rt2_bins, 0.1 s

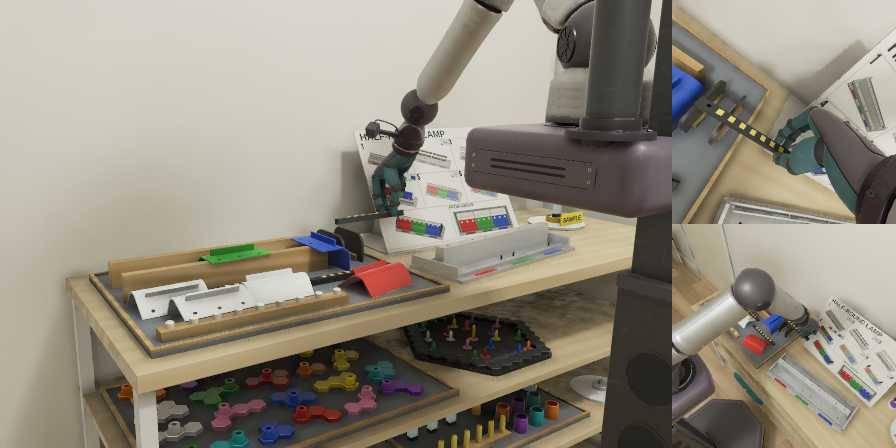R 603 -73 104, -19 0 -98, 98 -3 -19, 9, tips 15 33 125, 24 57 125, 6 57 125, -10 43 56, -22 42 51. Base. Camera -451 745 369, 82 -53 -22, -54 -84 1

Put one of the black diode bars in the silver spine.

0 117 112 128 129 135 132 255 128 128 128 128 128 128 128 128 128 128 128 128 128 128 128 128 128 128
